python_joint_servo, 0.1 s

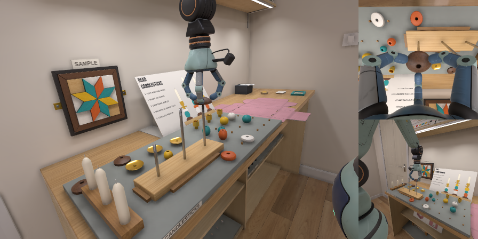R joints 0 13 117 0 43 -60, 406 -3 990, -1 0 -100, 50 86 0, 46, tips 0 -31 133, 27 16 133, -27 16 133. Torso joints 287. Base. Camera 87 421 1109, 68 -67 -31, -72 -69 -9
arm.servo_j([0.006, 0.235, 2.039, 0.002, 0.748, -1.052])
arm.gripper.move(0.046)
arm.move_thumb(0.000, -0.031, 0.133)
arm.move_index(0.027, 0.016, 0.133)
arm.move_middle(-0.027, 0.016, 0.133)
torso.move(0.287)
base.move(0.000, 0.000, 0.000)

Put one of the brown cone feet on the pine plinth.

arm.servo_j([0.005, 0.259, 2.052, 0.002, 0.711, -1.051])
arm.gripper.move(0.031)
arm.move_thumb(0.000, -0.028, 0.131)
arm.move_index(0.024, 0.013, 0.131)
arm.move_middle(-0.024, 0.014, 0.132)
